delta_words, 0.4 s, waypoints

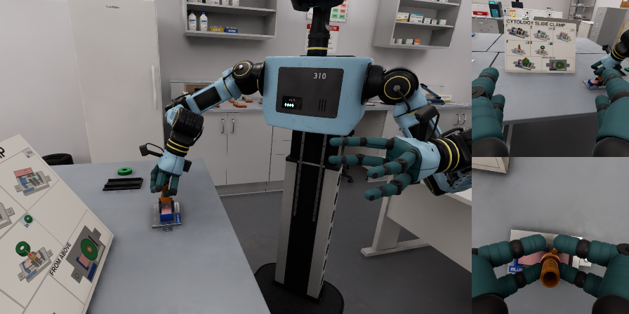R -209 345 662, -38 91 -16, -37 1 93, 6, tips 19 -12 107, 19 11 106, -19 14 108, -19 -15 108. L 204 152 421, -99 12 -8, -9 -7 99, 112, tips 19 66 131, 19 -66 131, -19 -66 131, -19 66 131. Base. Camera 1256, 1 32 95, 100 -3 0

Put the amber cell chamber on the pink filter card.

R right 1 down 17 tipaway 0t500500500i500500500m500496498r500504498 L right 0 B500500500
